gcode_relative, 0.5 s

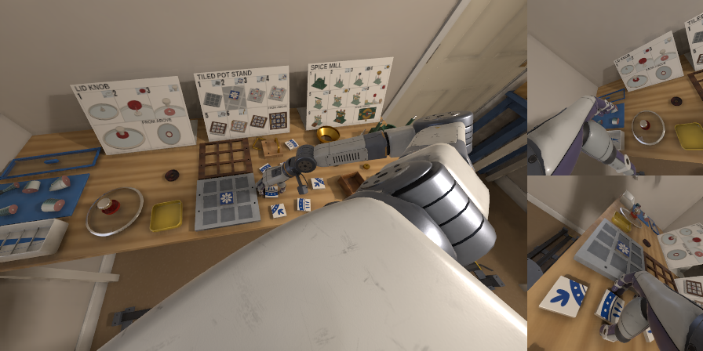R 366 -262 16, 0 0 -100, 57 82 0, 64, tips 15 7 125, 24 87 125, 7 86 125, -10 40 66, -21 39 60. L 522 275 448, 0 0 -100, -100 0 0, 96, tips 15 12 123, 21 -106 124, 4 -106 125, -13 -107 122, -28 -104 102. Base. Head -35 57. Camera 107 -40 661, 44 -31 -84, -57 -82 0

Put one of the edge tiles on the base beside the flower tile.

T1 G91 G1 X0.0 Y0.0 Z0.0 A0.0 B0.0 C0.0 S33.6
T1 M100 (thumb) -0.1 7.7 -0.3
T1 M100 (index) -0.8 -7.0 -0.2
T1 M100 (middle) -0.9 -7.3 -0.5
T1 M100 (ring) 0.0 0.0 -1.0
